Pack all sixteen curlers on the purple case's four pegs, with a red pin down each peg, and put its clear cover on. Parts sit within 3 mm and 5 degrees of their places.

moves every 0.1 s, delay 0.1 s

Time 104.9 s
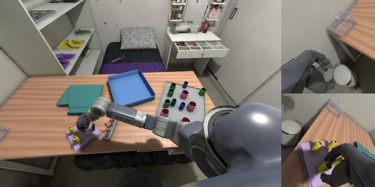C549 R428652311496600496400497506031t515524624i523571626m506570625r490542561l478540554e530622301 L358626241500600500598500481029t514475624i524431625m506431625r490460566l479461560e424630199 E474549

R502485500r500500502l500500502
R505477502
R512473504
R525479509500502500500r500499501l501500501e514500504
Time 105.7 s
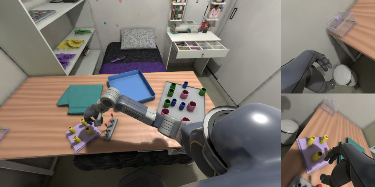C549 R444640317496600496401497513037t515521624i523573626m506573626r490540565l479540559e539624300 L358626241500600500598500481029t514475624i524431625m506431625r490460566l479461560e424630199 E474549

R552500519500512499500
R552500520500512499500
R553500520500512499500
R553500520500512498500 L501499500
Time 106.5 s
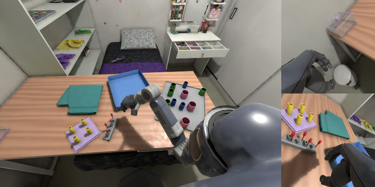C549 R488641335497600498412498548041t515519624i523575626m506575625r490540566l478539560e553634276 L357626241500600500598500481029t514475624i524431625m506431625r490460566l479461560e424630199 E474549

R552500520500512499500
R552500520500512498500
R552500519500512498500
R551499519500512499500
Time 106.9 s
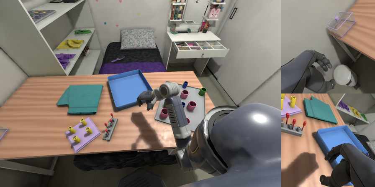C549 R511641343498600498423499564041t515519624i523575626m506575625r490540566l478539560e554635271 L357626241500600500598500481029t514475624i524431625m506431625r490460566l479461560e424630199 E474549

R551499520500512499500
R552500520501512499500
R552500520501512499500
R551500519500512499500e515495509
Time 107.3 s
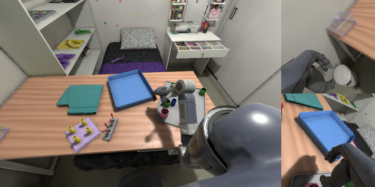C549 R533641352499600499436500577041t515519624i523575626m506575625r490540566l478539560e556634273 L357626241500600500598500481029t514475624i524431625m506431625r490460566l479461560e424630199 E474549

R550500519500512499500
R547503518501511499500
R541507515501509499500
R527510509500506499500
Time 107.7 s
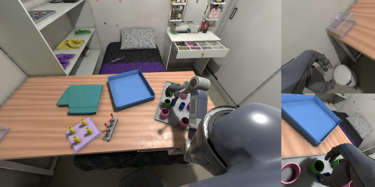C549 R555641361499600500450500587041t515519624i523575626m506575625r490540566l478539560e562632277 L357626241500600500598500481029t514475624i524431625m506431625r490460566l479461560e424630199 E474549

R512511504500503499500
R503507500
hold
R500499499
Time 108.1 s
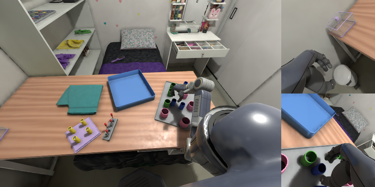C549 R562646364500600499455501589041t515519624i523575626m506575625r490540566l478539560e563632277 L357626241500600500598500481029t514475624i524431625m506431625r490460566l479461560e424630199 E474549

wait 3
R500500499
R499500499
hold
hold
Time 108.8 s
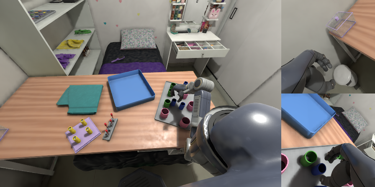C549 R562646364500600499455501589041t515519624i523575626m506575625r490540566l478539560e563632277 L357626241500600500598500481029t514475624i524431625m506431625r490460566l479461560e424630199 E474549

hold
R500503500
R500508500
R500514500
R500517500
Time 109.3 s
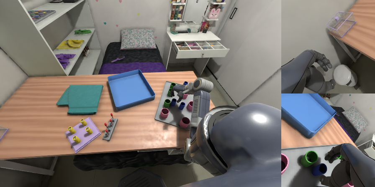C549 R562647364500600499455501589041t515519624i523575626m506575625r490540566l478539560e562632276 L357626241500600500598500481029t514475624i524431625m506431625r490460566l479461560e424630199 E474549

R500515499
R501510499t500505500i500494500m500496500
R501506499t500506500m500490500
R501503499i500494500
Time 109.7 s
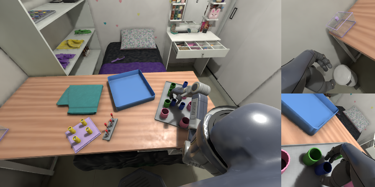C549 R562654364500600499455501589040t515519624i523574626m506574625r490540566l478539560e560633274 L357626241500600500598500481029t514475624i524431625m506431625r490460566l479461560e424630199 E474549

Rt500505500i500493500m500495500
R500500499t500504500m500497500
Rt501500500i500498500m501500500
Rt501505499i500497499m500498499r500500499l501500499
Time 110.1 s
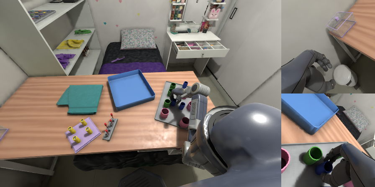C549 R562655364500600499455501589026t514525625i524566626m506566625r490540566l478539560e560633274 L357626241500600500598500481029t514475624i524431625m506431625r490460566l479461560e424630199 E474549

Rt501509497i499496498m500496498r500500497l501501498
Rt501512497i499494498m500495498l501500497
R501498499r500500497l501500497
R501493499t501511498i499493499m500495499r500500497l501500497
